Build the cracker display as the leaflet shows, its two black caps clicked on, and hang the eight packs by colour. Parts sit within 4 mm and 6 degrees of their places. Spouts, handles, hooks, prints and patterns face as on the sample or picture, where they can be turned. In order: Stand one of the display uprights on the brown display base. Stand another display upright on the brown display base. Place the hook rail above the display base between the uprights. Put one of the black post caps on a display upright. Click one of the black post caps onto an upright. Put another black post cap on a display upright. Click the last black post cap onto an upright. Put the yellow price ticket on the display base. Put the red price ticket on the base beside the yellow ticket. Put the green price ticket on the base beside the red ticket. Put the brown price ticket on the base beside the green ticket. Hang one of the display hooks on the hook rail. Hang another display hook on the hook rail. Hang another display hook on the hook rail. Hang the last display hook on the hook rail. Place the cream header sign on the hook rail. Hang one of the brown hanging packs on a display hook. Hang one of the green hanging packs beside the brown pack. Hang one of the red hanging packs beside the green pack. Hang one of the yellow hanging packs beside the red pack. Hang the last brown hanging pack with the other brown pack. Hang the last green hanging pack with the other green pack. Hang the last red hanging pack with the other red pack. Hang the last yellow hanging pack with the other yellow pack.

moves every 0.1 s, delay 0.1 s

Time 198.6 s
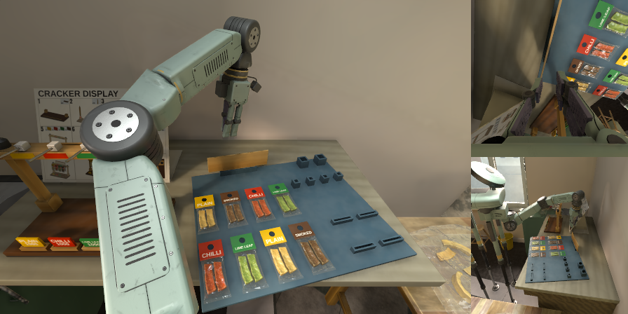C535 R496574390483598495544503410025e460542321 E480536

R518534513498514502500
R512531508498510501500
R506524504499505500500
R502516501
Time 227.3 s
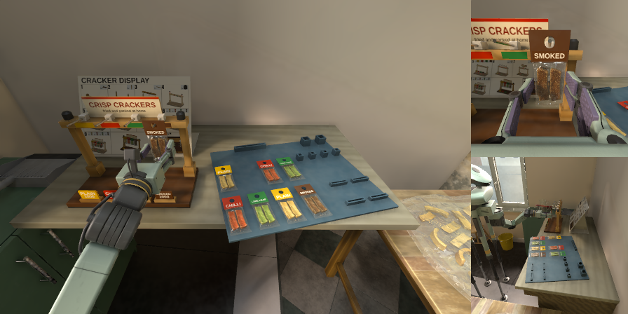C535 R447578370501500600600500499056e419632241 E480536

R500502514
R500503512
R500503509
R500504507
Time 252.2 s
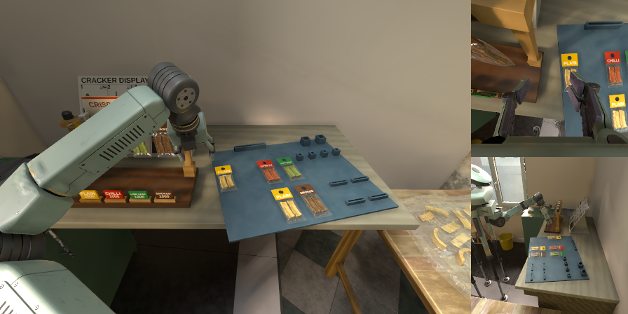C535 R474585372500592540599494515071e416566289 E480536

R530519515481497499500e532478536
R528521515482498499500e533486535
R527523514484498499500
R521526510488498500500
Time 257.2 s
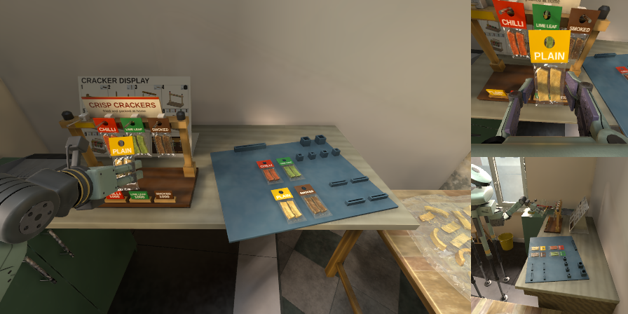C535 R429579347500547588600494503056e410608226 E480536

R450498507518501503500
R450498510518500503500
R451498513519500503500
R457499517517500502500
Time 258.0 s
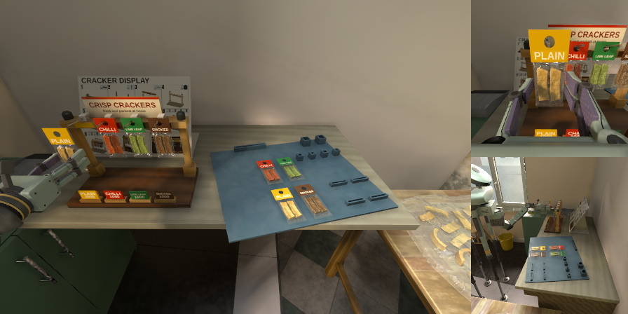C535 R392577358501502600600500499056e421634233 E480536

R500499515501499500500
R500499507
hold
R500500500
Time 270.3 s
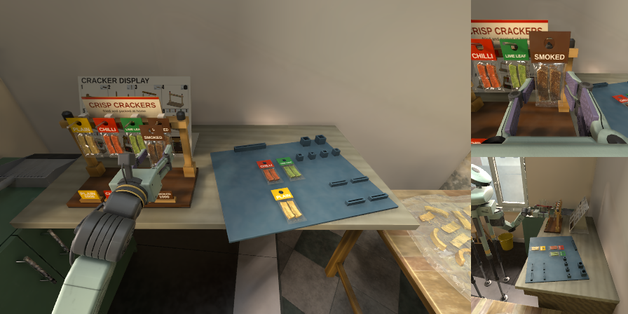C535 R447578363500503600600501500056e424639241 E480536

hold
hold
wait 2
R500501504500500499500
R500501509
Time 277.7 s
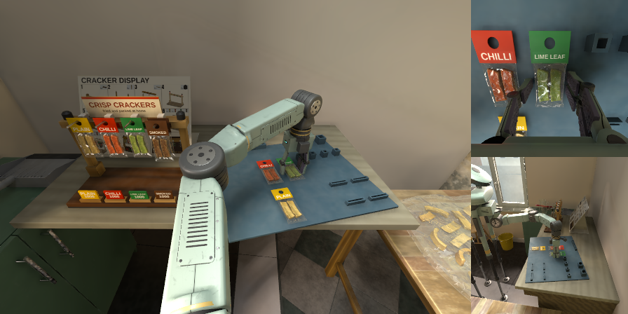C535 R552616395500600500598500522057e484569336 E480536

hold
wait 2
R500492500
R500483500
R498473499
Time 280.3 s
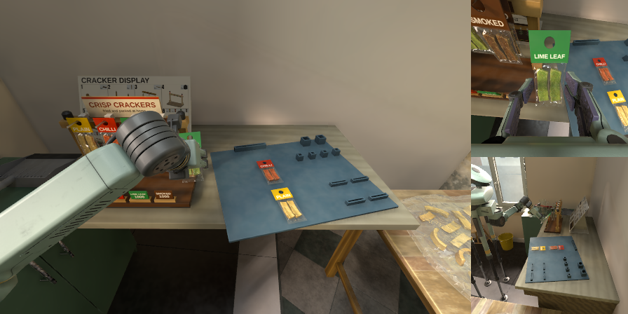C535 R468580356500567574599492506056e405581261 E480536

R453497491518501503500
R458498497519501503500
R465499502519501502500
R469499505519501503500
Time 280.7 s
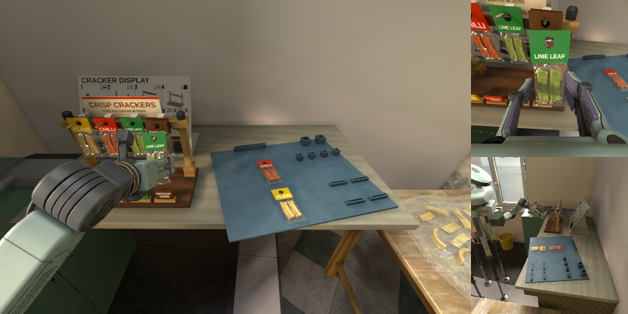C535 R450578351500549587600494503056e407606239 E480536

R471500507519501503500
R472500509519500503500
R473499511519500502500
R477499515517501502500
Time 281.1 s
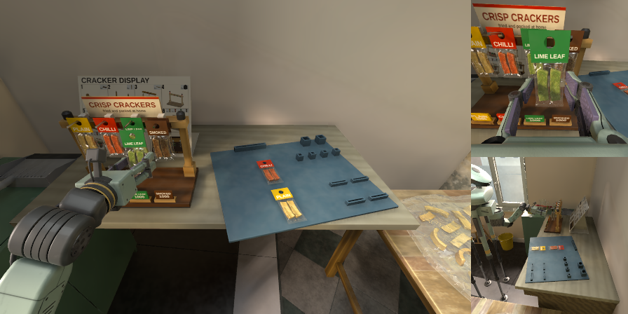C535 R436578354500520598600498500056e418629231 E480536

R483500519513501502500
R491500519507500501500
R497500514
R500500507
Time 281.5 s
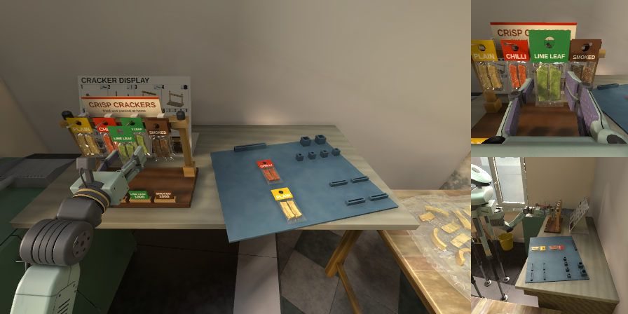C535 R428578362501501600600500499056e425639234 E480536

hold
hold
R500500500
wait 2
R500501504
R499501509
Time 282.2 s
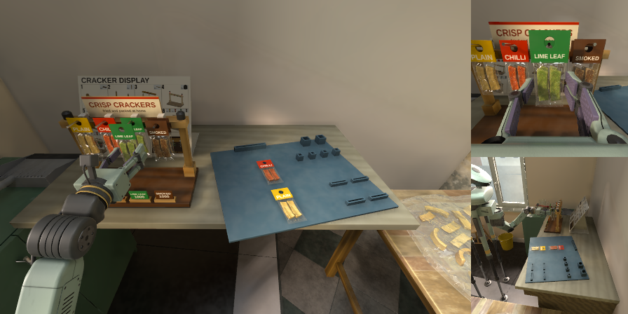C535 R428578363501500600600500499056e425639236 E480536

R499501513500499500500
R500501513
R500502513
R500502511
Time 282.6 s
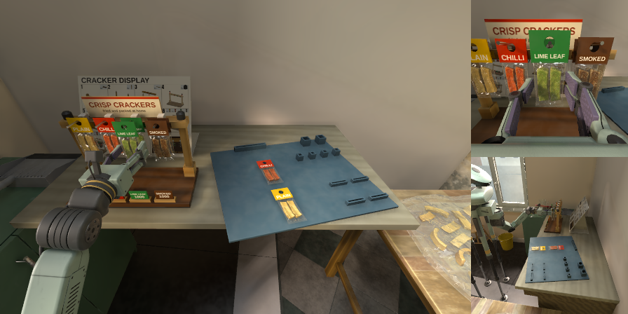C535 R428578368500501600600500500056e424639240 E480536

R501502508e499498504
R500503506e499499501
hold
hold
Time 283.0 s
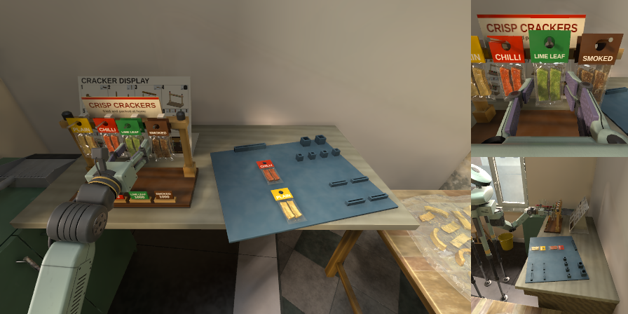C535 R428580372500500600600500500056e423639242 E480536

hold
R500500500500500500505
hold
hold
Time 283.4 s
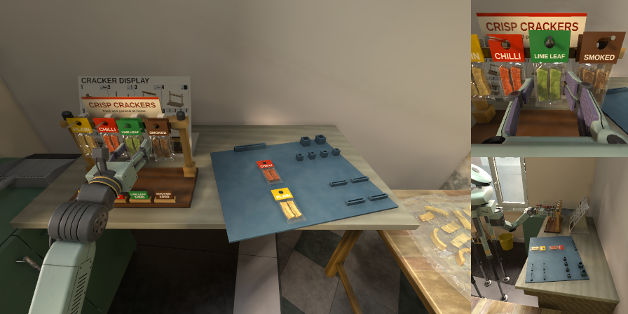C535 R428580372500500600600500500058e423639243 E480536

hold
hold
hold
hold
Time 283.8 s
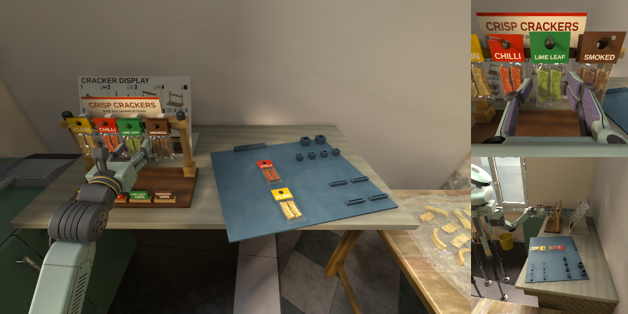C535 R428580372500500600600500500062e423639243 E480536

R500500492
R501500484
R502500474499500500500
R507500470498500500500
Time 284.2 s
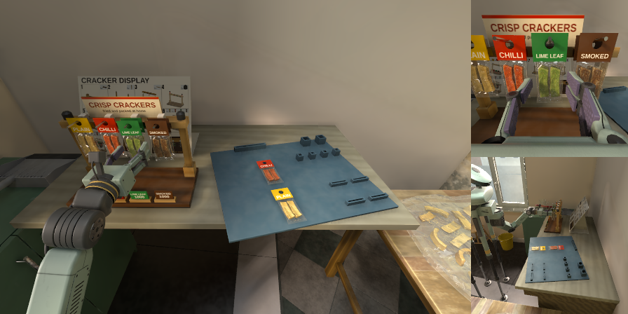C535 R428580368500500600600500500062e425640240 E480536

R516499473494500499500
R526499483490500498509
R538498495485500498500e473467512
R546498504482499498500e463451529
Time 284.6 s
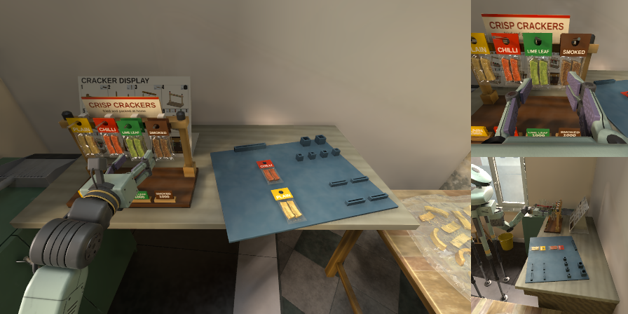C535 R436580358499511599600498501065e425639234 E480536

R550498508480499498500e461440543
R549499509481499497500e469437552
R551498510480499497500
R550499511480499497500
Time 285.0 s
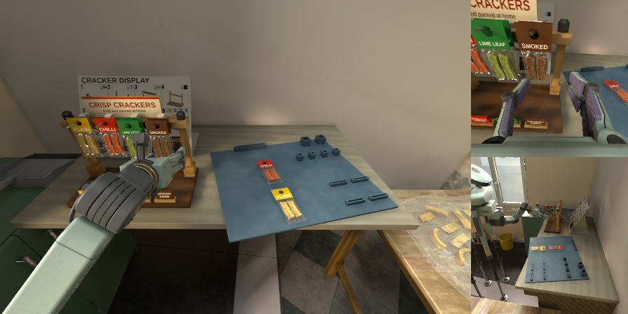C535 R457579361499538592600495503071e410616250 E480536

R548500512481499498500
R549501513481499498500
R547502514481499498500
R546503516480499497500
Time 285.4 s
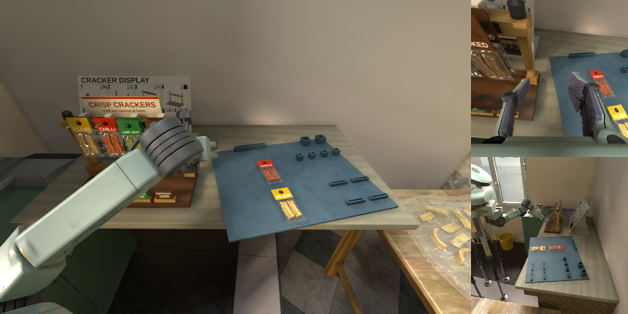C535 R478579366499562578600494507071e409589278 E480536

R545505517480498498500e530454551
R545505518481498498500e534452544
R544505518481498498500e536453537
R543507519481498498500e539462535
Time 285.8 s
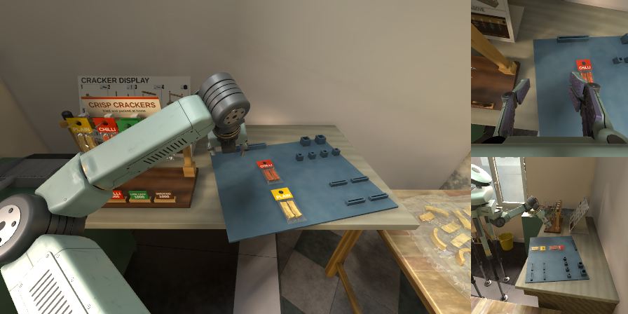C535 R497581374499582557599494511071e422570300 E480536

R542510519482498498500
R541513519482498498500
R539518519481498499500e547491533
R537522518481498499500e547490527
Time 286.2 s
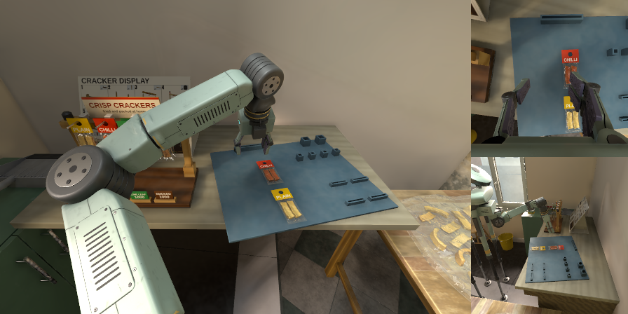C535 R515586382499595531599495517071e440559316 E480536

R535525517482498499500
R532528516483498499500
R523529512488498499500
R514529508493499499500
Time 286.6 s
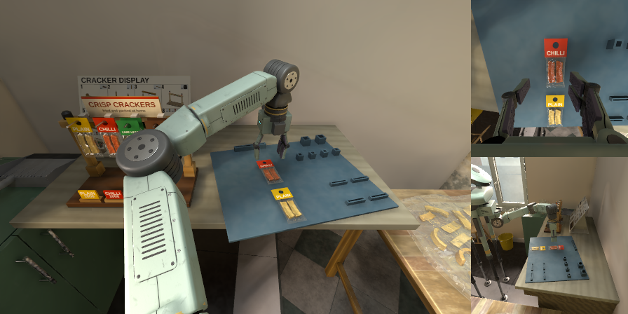C535 R529596389499600505598500520071e461558328 E480536

R506523504
R502516501500500500500
R500508500
hold
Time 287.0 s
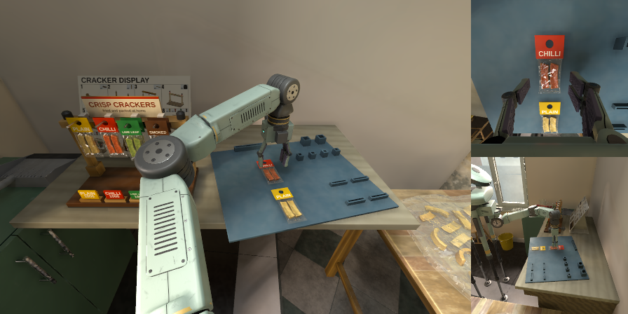C535 R532605390499600501598500521071e466563331 E480536

hold
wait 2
R500505500499499500500
R500512500
R501520501
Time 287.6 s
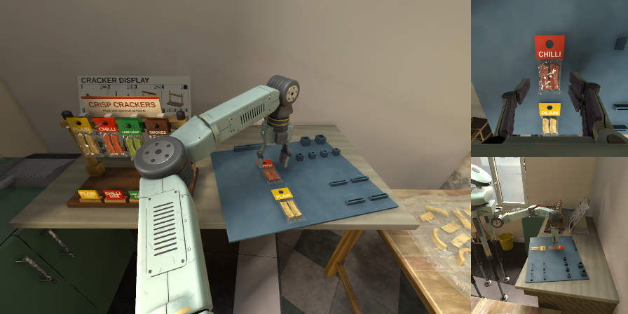C535 R532606390500600501598500522071e466563331 E480536

R500524500500500499500
R500521500
R500514500
R500506500
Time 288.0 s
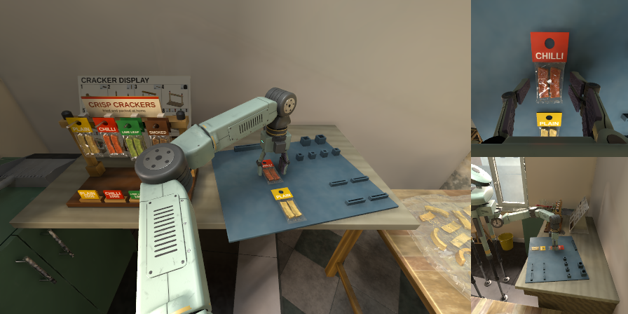C535 R532614390500600500598500522071e464568331 E480536

hold
hold
R500500500500500500485
hold
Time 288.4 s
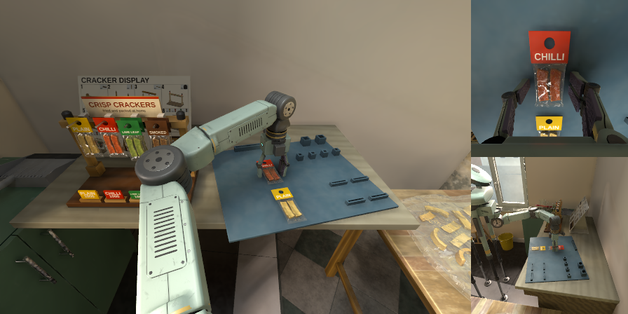C535 R532616390500600500598500522071e464569331 E480536

hold
hold
hold
hold
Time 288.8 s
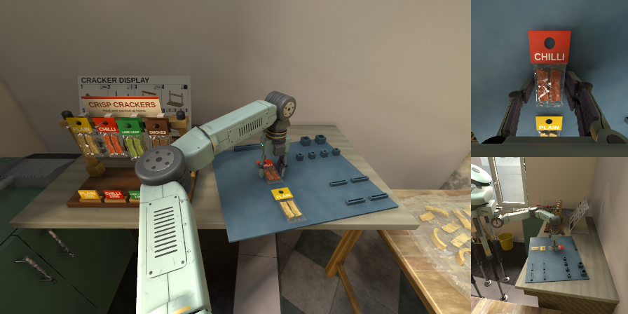C535 R532616390500600500598500522056e464569331 E480536

R500493500
R499484500
R498474499
R496469497501500500500
R490467493504501500500
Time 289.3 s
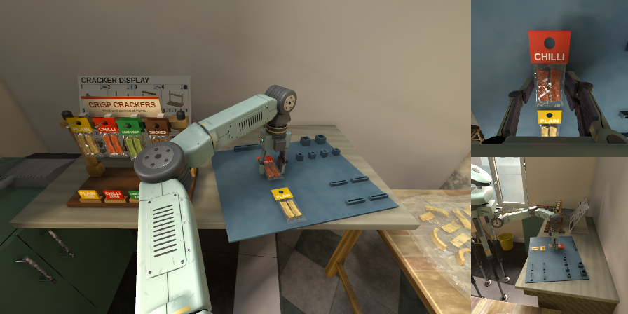C535 R531610390500600500598500522056e465566331 E480536

R482469487507501501500
R471474480510501501500e460490479
R462478475513502501500
R458481472514502500500
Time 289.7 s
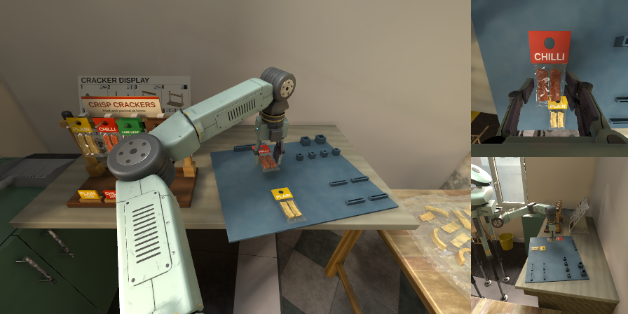C535 R524597385500599510598498521056e455559325 E480536

R457482471515502500500
R458483471514502501500
R456483471515502501500
R456484471515502501500e455509449
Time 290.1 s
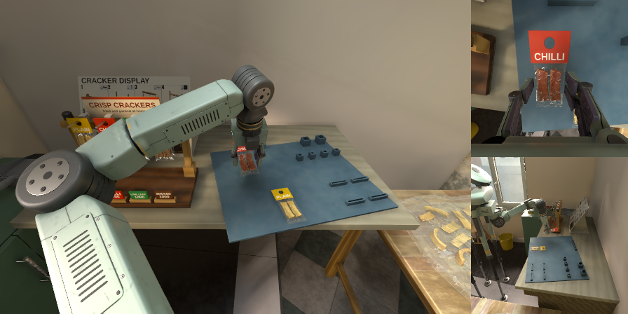C535 R506590373500595532598495517056e432557308 E480536

R454485472515502501500e458516446
R454487475514502501500e463521445
R452489476515502501500
R450491478515502501500
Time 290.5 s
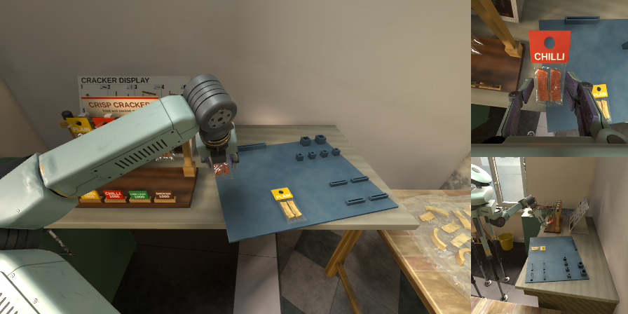C535 R487583361500585553599492512056e414563286 E480536

R449493481516502502500
R449494485517502502500
R447495487518501502500
R448496491518501502500
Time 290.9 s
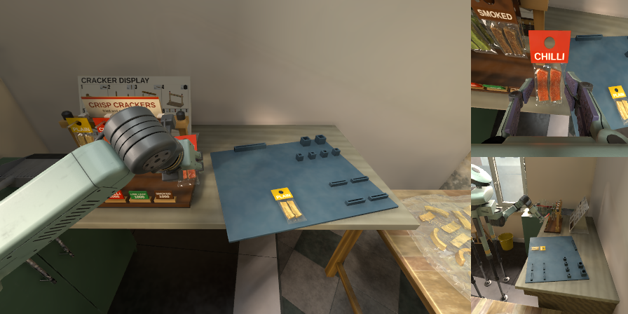C535 R466580353500570572599492507056e404580258 E480536

R450498494518501503500
R452499498518501503500
R452499501519501503500
R454499503519501502500
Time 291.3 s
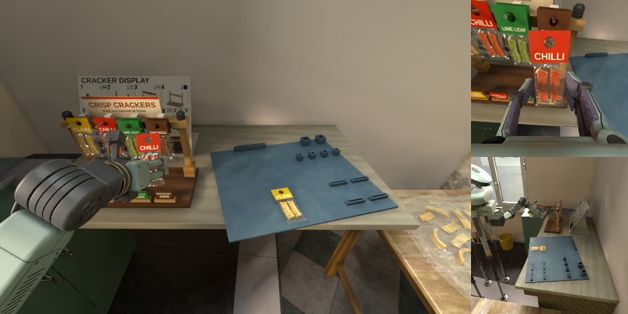C535 R444578350500548588600494503056e407605236 E480536

R454499503519500502500
R454500502519500503500
R454500503519501503500
R459500509517501502500
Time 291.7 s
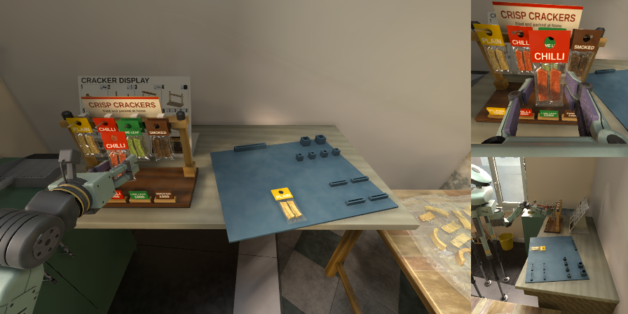C535 R425578351500522597600497501056e419629228 E480536

R465499516515500502500
R478500522510500502500
R488500525505500501500
R496499521
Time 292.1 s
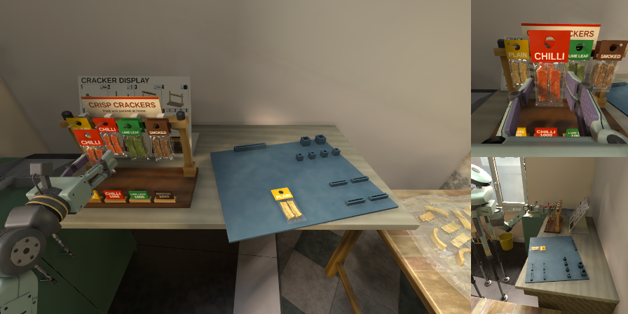C535 R410578357501502600600500499056e425639231 E480536

R499499515501499500500
R500500507
hold
R501500500
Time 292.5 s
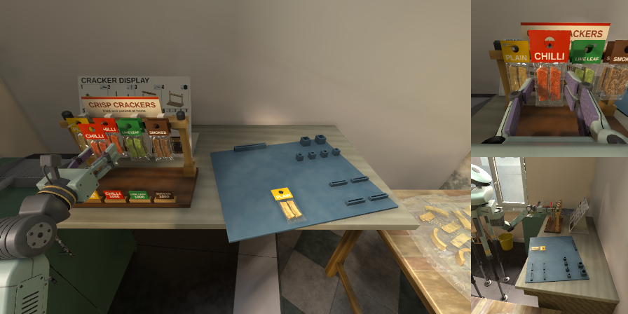C535 R409578364501500600600500499056e424638236 E480536

hold
hold
hold
R500501504
R499502508499501500500
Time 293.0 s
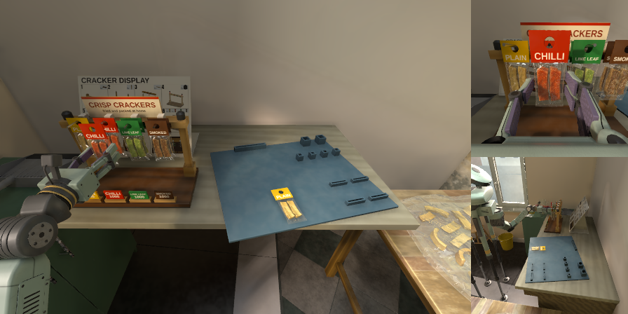C535 R409578364500500600600500500056e424638236 E480536

R500502512
R500501513
R500501513
R500502510
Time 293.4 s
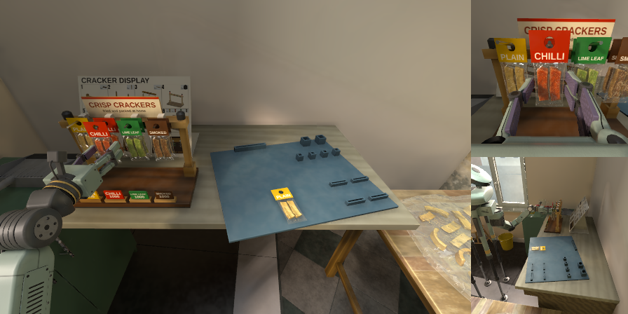C535 R409579368501501600600500499056e422636239 E480536

R500503508
R500503506
R500502503
hold
